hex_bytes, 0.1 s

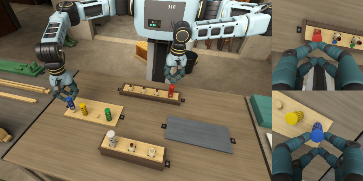R -308 497 488, 0 100 0, -97 0 -22, 19, tips 19 -18 130, 19 17 131, -19 7 131, -19 -4 131. L 169 468 572, 0 100 0, -100 0 7, 0, tips 19 6 131, 19 -6 131, -19 -7 130, -19 7 130. Base. Camera 598, -1 69 72, 100 1 0

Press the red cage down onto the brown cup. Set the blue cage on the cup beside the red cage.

7FB7FC7AC800800800F538008008008008008008008008008008008008097C47FA800800800FFF8008008008007F3803800800800800800800800800800
